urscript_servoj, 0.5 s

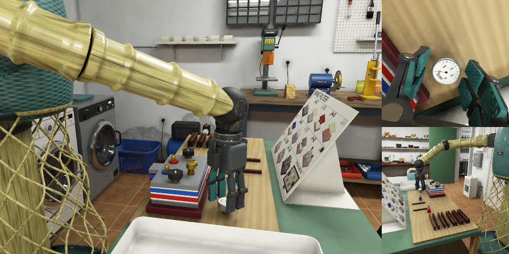R joints 85 50 73 90 86 69 -1, 792 -334 915, 0 -1 -100, 67 -74 1, 55. Torso joints 818. Base. Camera 793 -949 1266, -14 95 -27, 99 14 0
servoj([1.4761, 0.8700, 1.2753, 1.5636, 1.4963, 1.2070, -0.0213])
rq_move(130)
set_torso([0.818])
set_base([0.000, 0.000, 0.0000])

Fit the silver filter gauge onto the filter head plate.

servoj([1.4763, 0.8696, 1.2752, 1.5624, 1.4981, 1.2066, -0.0225])
rq_move(255)
